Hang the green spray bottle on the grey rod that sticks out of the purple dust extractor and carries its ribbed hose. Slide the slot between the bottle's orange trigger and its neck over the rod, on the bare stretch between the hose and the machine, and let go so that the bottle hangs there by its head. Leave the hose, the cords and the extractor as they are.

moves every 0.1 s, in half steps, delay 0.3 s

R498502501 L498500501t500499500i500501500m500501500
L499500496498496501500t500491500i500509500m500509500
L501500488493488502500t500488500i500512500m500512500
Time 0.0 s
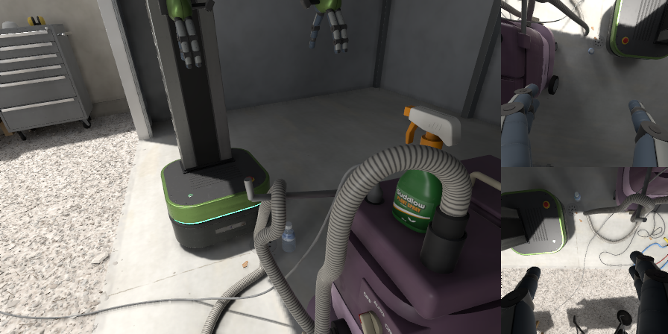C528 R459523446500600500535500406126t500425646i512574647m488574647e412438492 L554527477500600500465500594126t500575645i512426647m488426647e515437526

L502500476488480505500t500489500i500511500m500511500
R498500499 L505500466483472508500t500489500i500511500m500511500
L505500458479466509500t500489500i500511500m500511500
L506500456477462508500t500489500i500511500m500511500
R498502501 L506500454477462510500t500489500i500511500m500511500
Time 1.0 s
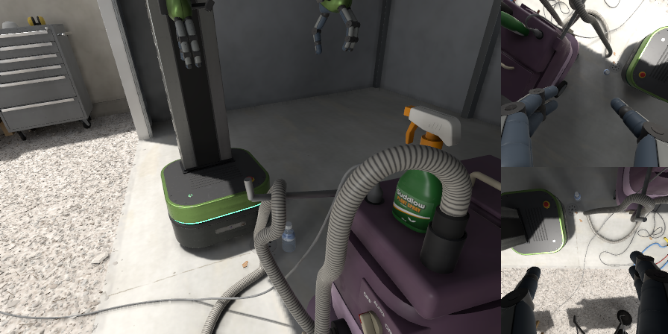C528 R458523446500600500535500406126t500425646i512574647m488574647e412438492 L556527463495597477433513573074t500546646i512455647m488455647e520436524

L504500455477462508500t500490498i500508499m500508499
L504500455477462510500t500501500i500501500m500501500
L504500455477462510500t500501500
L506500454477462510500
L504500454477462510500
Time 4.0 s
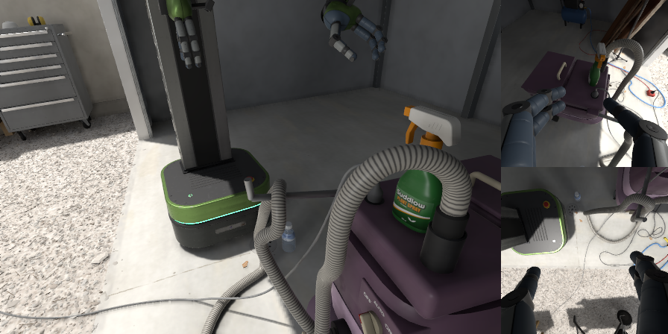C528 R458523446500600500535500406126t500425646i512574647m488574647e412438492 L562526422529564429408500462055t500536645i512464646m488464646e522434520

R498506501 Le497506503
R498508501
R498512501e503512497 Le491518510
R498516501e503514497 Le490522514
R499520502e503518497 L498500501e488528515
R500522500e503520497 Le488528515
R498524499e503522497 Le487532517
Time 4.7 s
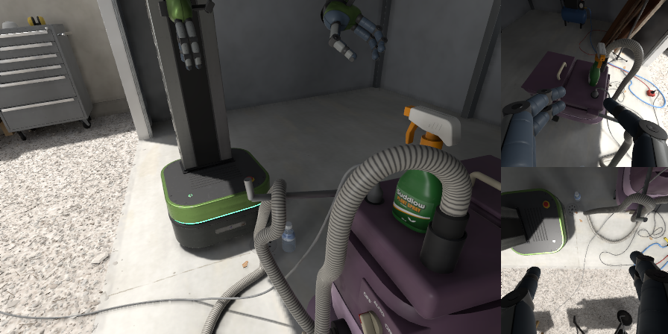C528 R458524446500600500535500406126t500425646i512574647m488574647e412439492 L562526422530564429408500462055t500536645i512464646m488464646e521435521

R498528501e503526497 Le487534517
R498530501e501530498 Le487538517
R498534501e502532499 Le487540519
R498538501e503536497 Le487544519
R498540501e503538497 Le487546517
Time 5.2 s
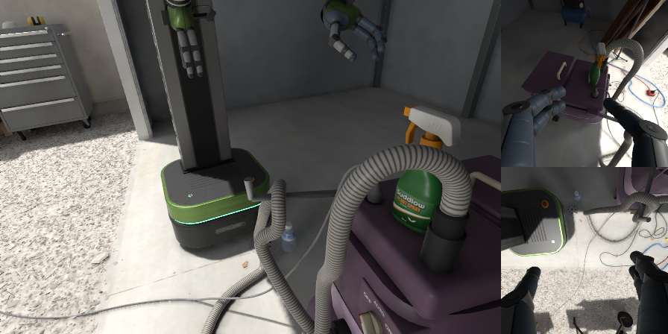C528 R459529446500600500535500406126t500425646i512574647m488574647e412444492 L562526422529565430408500462055t500536645i512464646m488464646e518442525

R498542499e503540497 Le487548517
R498544499e503542497 L498498499e487548517
R498546499e502544499 Le488550515
R498548501e501546498 Le488552515
R498550501e502548499 Le490554514
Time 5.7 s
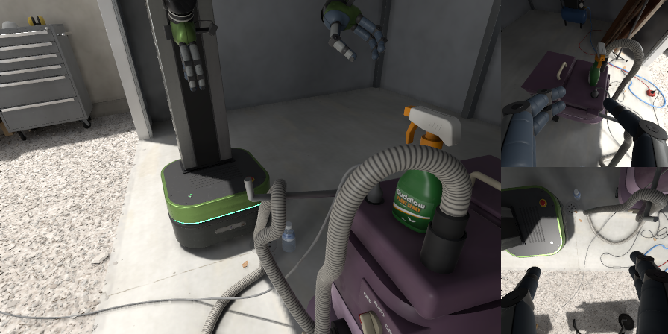C528 R458537446500600500535500406126t500425646i512574647m488574647e412452492 L562526422529565430408500462055t500536645i512464646m488464646e514452530

R498552501e502550499 Le491554512
R499554502e503550497 Le493554511
R499556502e503550497 Le494554509
R499556502e503550497 Le494554509
R498556499e503550497 Le494554507
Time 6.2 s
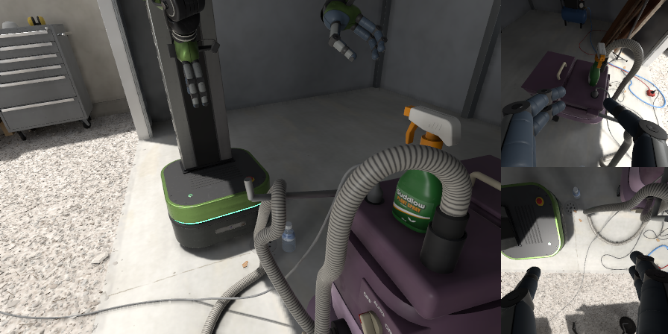C528 R458548446500600500535500406126t500425646i512574647m488574647e412463492 L562526422529565430408500461055t500536645i512464646m488464646e511464533

R498558499e503550497 Le497552505
R498558499e503550497 Le497552503
R498558501e503550497 L499500502e499552502
R498556501e503550497 Le499552502
R498554501e502550499 Le500550500
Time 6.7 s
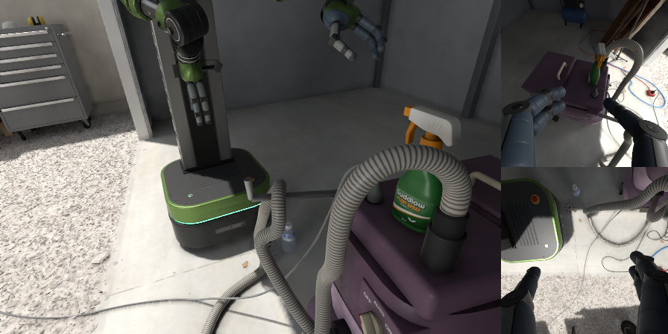C528 R459560446500600500535500406126t500425646i512574647m488574647e412474491 L562526422529565429408500462055t500536645i512464646m488464646e510476536

R498552499e502550499 Le501550498
R498552499e501550498 Le503550497
R498552499e501550498 Le503550497
R499550502e501550498 Le503550495
R499552502e501550498 Le504550493
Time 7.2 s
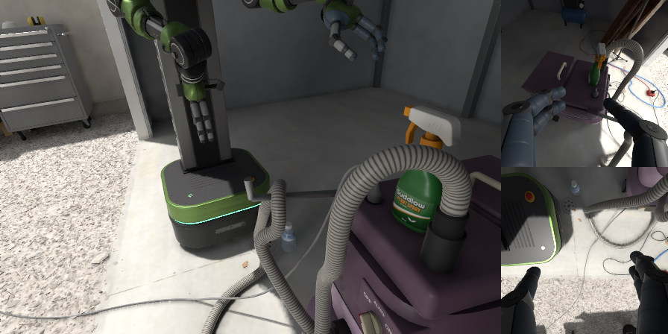C528 R458573446500600500535500406126t500425646i512574647m488574647e412486491 L563525422530564429408500462055t500536645i512464646m488464646e509488536

R499552502e501550498 Le506550493
R498552501e501550498 Le506550491
R498550499e501550498 Le506548491
R498550499e501550498 Le507548489
R498548499e500550500 Le509548488
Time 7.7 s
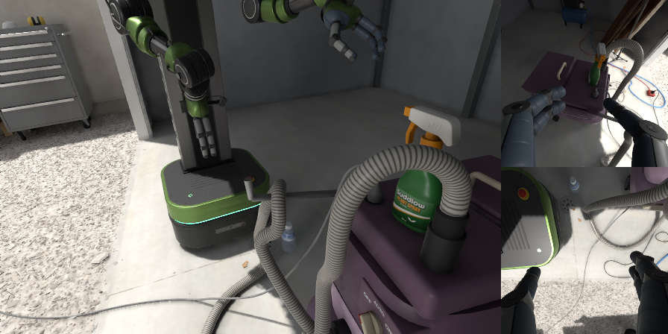C528 R458584446500600500535500406126t500425646i512574647m488574647e412497491 L562525422529564429408500462055t500536645i512464646m488464646e509499536

R499544502e499552502 Le509548488
R499542502e498550501 Le510546486
R499540502e500546500 Le509542488
R498538499e501538498 L498502501e509536488
R498534499e501532498 Le509530488
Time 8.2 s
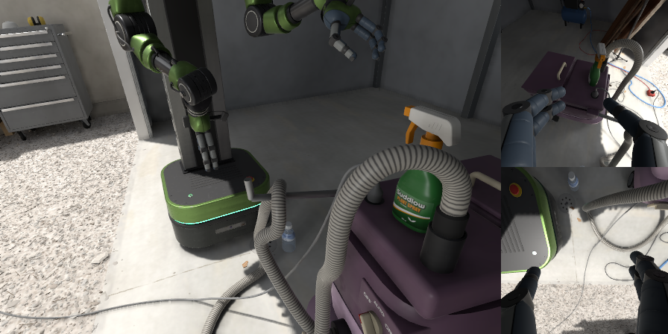C528 R458594446500600500535500406126t500425646i512574647m488574647e412509491 L563525422529564429408500462055t500536645i512464646m488464646e510510535

R498532499e501528498 Le507526489
R499530502e501526498 Le507524489
R499526502e501524498 Le507520489
R499522502e501520498 Le507518489
R498518499e501516498
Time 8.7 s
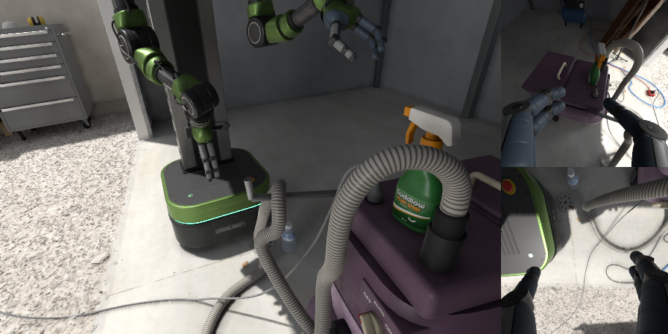C528 R458602446500600500535500406126t500425646i512574647m488574647e412517491 L562526422529564429408500462055t500536645i512464646m488464646e512519533

R498516499e501514498 L498502501
R498514499e501510498
hold
hold
hold
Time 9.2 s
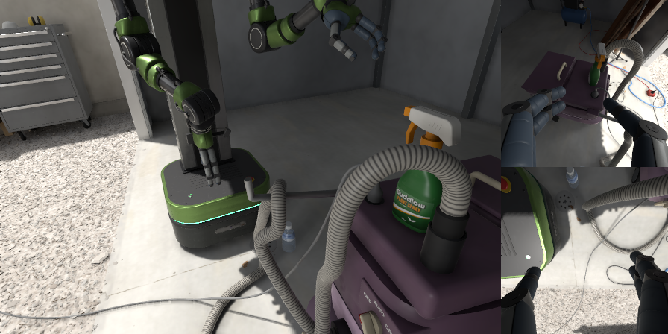C528 R458607446500600500535500406126t500425646i512574647m488574647e412522492 L562526422529564429408500462055t500536645i512464646m488464646e513523531

L498504483
L502508461
L504512431
L506516408
L506518392
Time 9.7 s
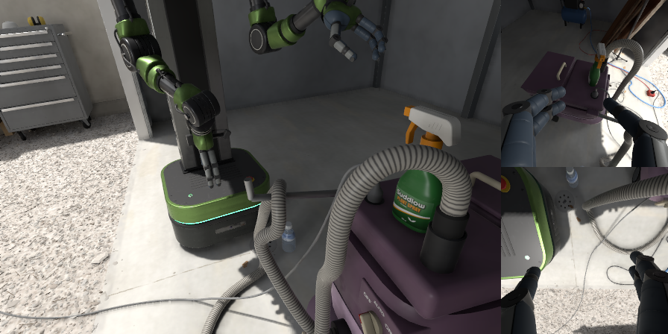C528 R458608446500600500535500406126t500425646i512574647m488574647e412523492 L563526420529565429408500462055t500536645i512464646m488464646e513523531

L509520384
L509520382
L509518384
L505516396
L505514412
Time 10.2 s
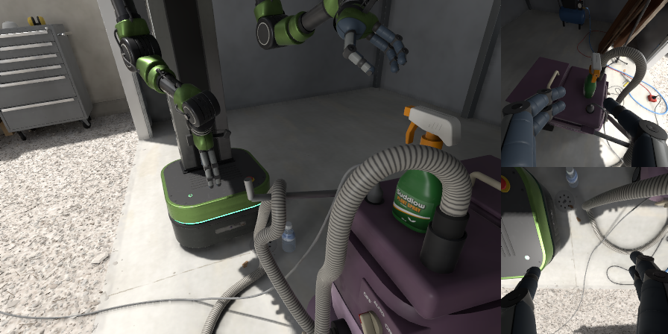C528 R458608446500600500535500406126t500425646i512574647m488574647e412523491 L565530398529565430408500462055t500536645i512464646m488464646e520518517

L503512435
L502508453
L501504473
hold
hold
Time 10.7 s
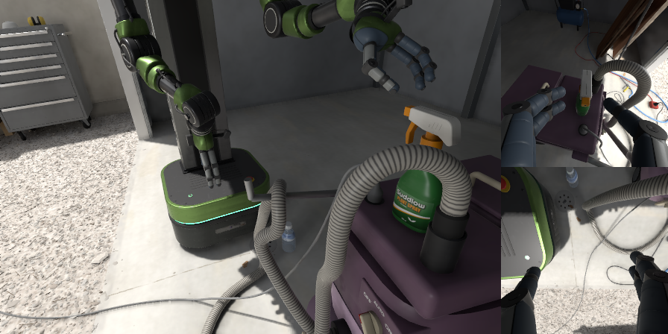C528 R458608446500600500535500406126t500425646i512574647m488574647e412523492 L567533378529565430408500462055t500536645i512464646m488464646e525508501

hold
L501512490t500496500i500504500m500504500
L506524477t500495500i500505500m500505500
L512538462
L517542453t500496500i500505500m500505500
L517542453t500494499i500505499m500505499
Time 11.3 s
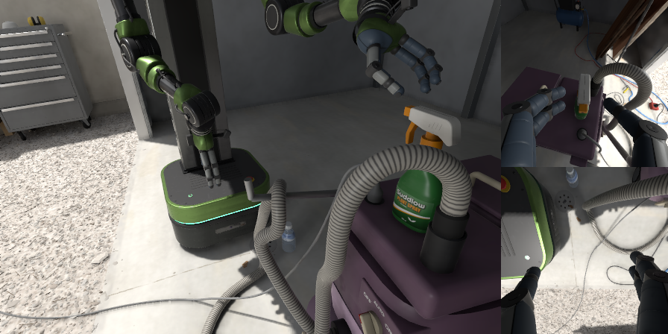C528 R458608446500600500535500406126t500425646i512574647m488574647e412523492 L567534375529564429408500462054t500536645i512465646m488465646e527506497

L515536461t500498500i500502500m500502500
L509526473t500493499i500505499m500505499
L504516485t500501501i500500501m500500501
hold
hold
